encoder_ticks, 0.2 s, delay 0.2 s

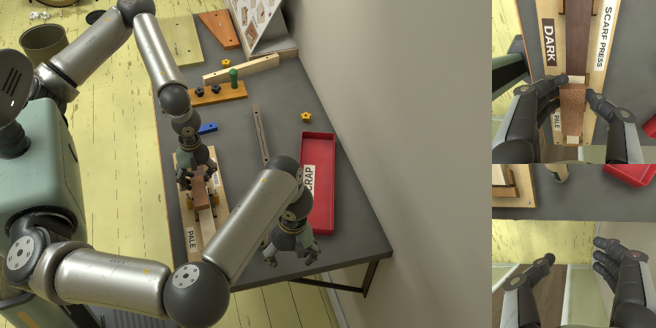R joints 115 42 -112 94 -83 19 140, 562 -270 160, 0 2 -100, 100 -1 0, 60, tips 0 -39 145, 23 38 147, 0 38 147, -23 38 147. L joints 116 25 -115 123 -66 12 -3, 420 95 94, 0 0 -100, 99 -15 0, 35, tips 0 25 144, 23 -17 145, 0 -28 147, -23 -27 147. Torso joints 726. Base. Camera 340 -758 1132, 17 63 -76, 95 -31 -5
3354,2523,778,3113,1099,2259,3641,60,0,-39,145,23,38,147,0,38,147,-23,38,147,3365,2332,736,3452,1297,2182,2015,35,0,25,144,23,-17,145,0,-28,147,-23,-27,147,726,0,0,2048

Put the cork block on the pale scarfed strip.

3354,2524,778,3114,1099,2259,3642,60,0,-40,145,23,38,147,0,38,147,-23,38,147,3356,2330,731,3450,1301,2173,2013,20,0,12,140,23,-18,145,0,-15,144,-23,-16,144,726,0,0,2048
